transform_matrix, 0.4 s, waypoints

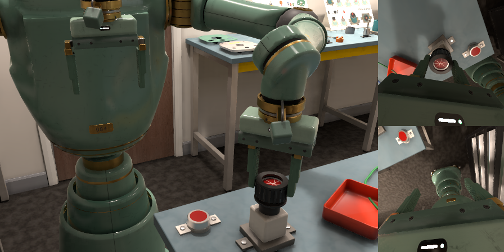R 348 19 238, 0 0 -100, 0 -100 0, 110. L 574 251 115, 0 0 -100, -66 -75 0, 53. Camera 1022 -22 453, -87 26 -42, 28 96 0
right matrix: 1.000 0.000 0.000 0.348 0.000 -1.000 0.000 0.019 0.000 0.000 -1.000 0.238; gripper: 0.110
left matrix: 0.747 -0.665 -0.002 0.574 -0.665 -0.747 -0.001 0.251 -0.001 0.002 -1.000 0.115; gripper: 0.053

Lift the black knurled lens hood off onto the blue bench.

right matrix: 1.000 0.000 0.001 0.348 0.000 -1.000 0.000 0.019 0.001 0.000 -1.000 0.238
left matrix: 0.992 0.128 -0.002 0.574 0.128 -0.992 0.007 0.251 -0.001 -0.007 -1.000 0.117; gripper: 0.043
